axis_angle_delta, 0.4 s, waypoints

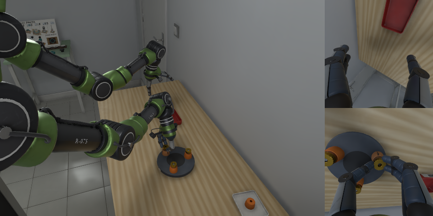R 550 122 68, -2 13 -99, -9 99 14, 16, tips 0 -17 144, 12 15 146, -12 16 145. L 688 443 196, 45 16 -88, -89 4 -45, 126, tips 0 75 145, 12 -74 147, -12 -74 147. Base. Camera 204 -535 817, 37 73 -58, 89 -46 -2

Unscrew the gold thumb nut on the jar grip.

right position: 0.3 0.1 0.1; rotation: 0.00 -0.01 1.00 62.0; gripper: 0.1; thumb: 0.0 2.4 -1.1; index: 0.0 -1.8 -0.8; middle: 0.0 -1.8 -0.7
left position: 0.0 0.0 0.0
base: 0.0 0.0 0.0
